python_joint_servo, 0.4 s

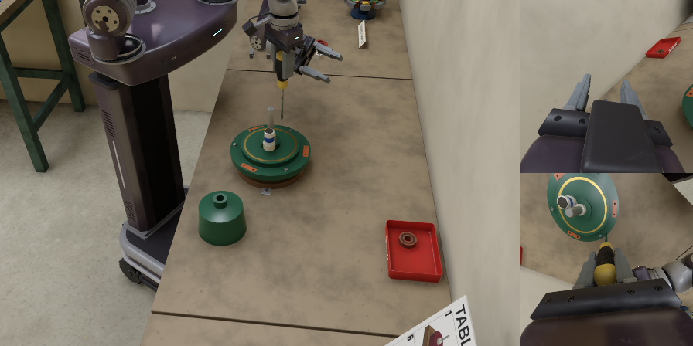R joints -36 16 31 90 1 42 -35, 381 49 246, 0 2 -100, -94 34 0, 30. L joints -3 26 73 100 1 -105 -40, 450 173 214, 100 -4 -7, -7 -76 -65, 56. Torso joints 790. Base. Camera 1014 -917 944, -44 60 -67, 81 59 -1
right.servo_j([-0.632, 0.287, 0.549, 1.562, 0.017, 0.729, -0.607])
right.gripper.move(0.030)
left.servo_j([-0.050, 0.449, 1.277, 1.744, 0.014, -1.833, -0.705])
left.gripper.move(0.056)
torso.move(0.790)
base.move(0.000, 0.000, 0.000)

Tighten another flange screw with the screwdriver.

right.servo_j([-0.625, 0.082, 0.632, 1.800, 0.028, 0.628, -1.235])
right.gripper.move(0.021)
left.servo_j([-0.050, 0.450, 1.276, 1.743, 0.015, -1.832, -0.705])
